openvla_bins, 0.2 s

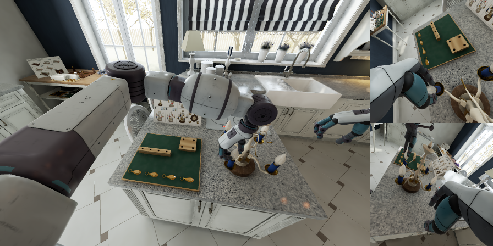R 678 67 574, 0 77 63, -82 -36 44, 46, tips 21 25 153, 30 91 154, 6 92 154. L 229 138 573, 42 70 58, 91 -36 -22, 26, tips 21 -36 153, 30 -81 154, 6 -83 154. Base. Head 13 40. Camera 697, 0 -77 -64

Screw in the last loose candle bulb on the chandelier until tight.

128 128 128 128 128 128 99 128 128 128 128 128 128 128 128 128 128 128 128 128 129 129 24 128 128 128 128 128 128 128 128 128 128 128 128 128 128
